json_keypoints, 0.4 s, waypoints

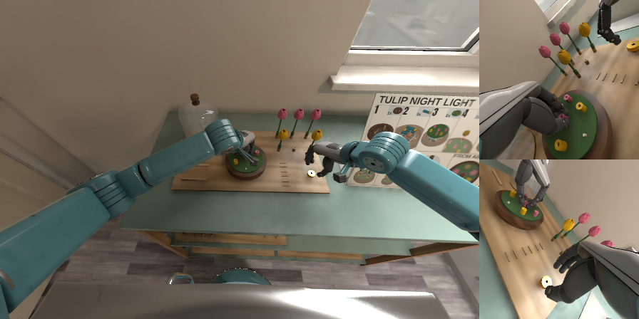R 473 -243 63, 0 0 -100, 93 38 0, 37, tips 15 22 124, 24 73 125, 6 74 125. L 523 -12 58, 3 -3 -100, -92 40 -4, 4, tips 15 -36 124, 24 -55 126, 6 -55 125. Base. Camera 144 2 548, 59 1 -80, 2 -100 0
{"right": {"points": [472.9, -242.4, 183.3, 446.9, -253.7, 63.2, 499.9, -231.9, 63.3], "thumb": [15.2, 21.6, 124.2], "index": [23.7, 73.4, 125.3], "middle": [5.9, 74.5, 124.9]}, "left": {"points": [519.0, -8.6, 178.2, 512.0, -7.1, 57.8, 533.8, -16.5, 58.7], "thumb": [15.0, -36.5, 124.3], "index": [23.8, -55.3, 125.7], "middle": [5.7, -55.2, 125.3]}, "base": [0.0, 0.0, 0.000]}

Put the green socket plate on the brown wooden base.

{"right": {"points": [473.5, -242.5, 182.3, 446.3, -254.2, 62.2, 501.6, -231.5, 62.3], "thumb": [15.2, 19.1, 124.2], "index": [23.7, 74.4, 125.3], "middle": [5.9, 74.7, 125.2]}, "left": {"points": [519.0, -8.7, 178.3, 513.7, -7.9, 58.0, 532.1, -15.8, 58.8], "thumb": [16.5, -46.8, 121.3], "index": [22.7, -47.6, 123.7], "middle": [5.6, -50.2, 123.1]}, "base": [0.0, 0.5, 0.000]}
